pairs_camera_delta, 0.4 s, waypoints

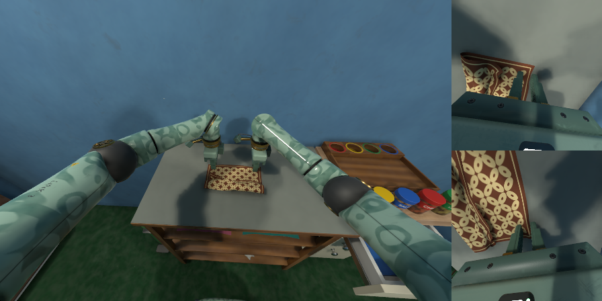R 125 69 644, 0 73 68, 8 -68 73, 17. L -51 60 653, 1 73 68, 8 -68 73, 17. Base. Camera 653, 0 -72 -70

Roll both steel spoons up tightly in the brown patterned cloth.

R: position x=+0 y=+8 z=-3 rotation rx=-0.2 ry=+0.0 rz=+0.0 grip=-12 | L: position x=+0 y=+7 z=-4 rotation rx=-0.3 ry=-0.3 rz=-0.3 grip=-11
